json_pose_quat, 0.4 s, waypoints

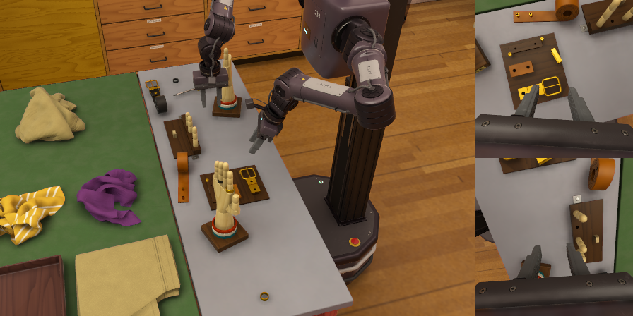R 478 0 181, -1 0 -100, 100 -7 -1, 39. L 392 207 144, 41 -14 -90, -33 -95 0, 46. Camera 808 1482 1295, -20 -71 -67, -96 27 1
{"right": {"position": [0.478, 0.000, 0.181], "rotation": [0.001, -0.732, -0.681, 0.004], "gripper": 0.039}, "left": {"position": [0.392, 0.207, 0.144], "rotation": [0.037, 0.962, -0.161, 0.219], "gripper": 0.046}}

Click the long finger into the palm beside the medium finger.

{"right": {"position": [0.545, 0.026, 0.129], "rotation": [-0.001, -0.704, -0.711, 0.001]}}
